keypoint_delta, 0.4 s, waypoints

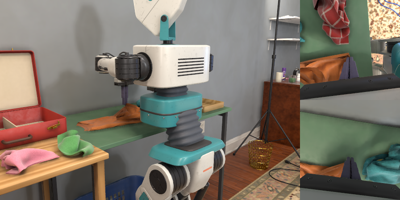R -161 363 1654, 0 100 0, 73 0 68, 3. L 44 364 1426, 0 100 0, 68 0 -73, 2. Base. Camera 421, 0 20 98, 100 0 0

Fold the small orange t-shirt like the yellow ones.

R500505501504500504497500497 L502505500497500503503500496 B500500500
